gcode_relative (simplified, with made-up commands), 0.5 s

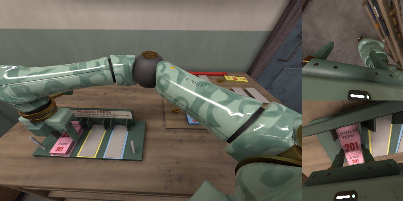R 535 53 38, 1 -1 -100, -63 -77 0, 49. L 320 404 58, 0 0 -100, 0 -100 0, 110. Base. Head -37 41. Camera 200 -50 385, 60 -45 -66, -60 -80 0

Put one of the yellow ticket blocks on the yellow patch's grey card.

T1 G91 G1 X0.2 Y0.2 Z-2.8 A0.0 B0.0 C0.0 S62.3
